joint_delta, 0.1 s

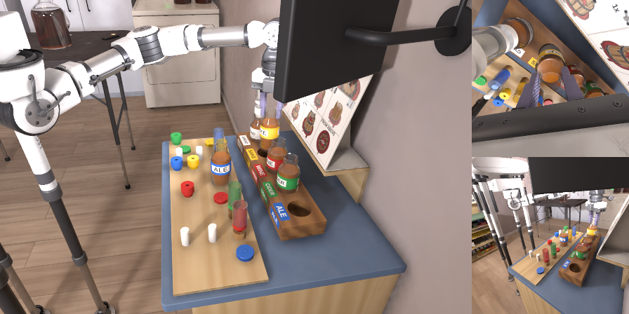R joints -59 98 84 77 83 97 96, 805 207 187, 1 0 -100, 91 -42 1, 36. Torso joints 623. Base. Camera 674 -652 606, 3 83 -56, 100 -3 1

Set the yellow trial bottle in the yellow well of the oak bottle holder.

R499497502502502496499494 B500500500
